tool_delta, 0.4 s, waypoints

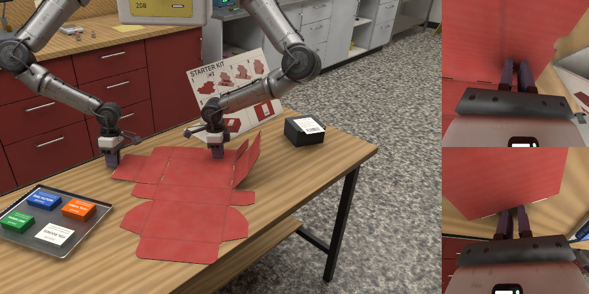R -377 722 1045, -3 98 -21, -13 -21 -97, 13. L -12 724 1105, 8 100 -1, 12 0 99, 13. Base. Camera 740, 0 53 85, 100 0 0

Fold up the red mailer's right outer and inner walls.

R526511455524536503501 L501500503500501501500 B500500500
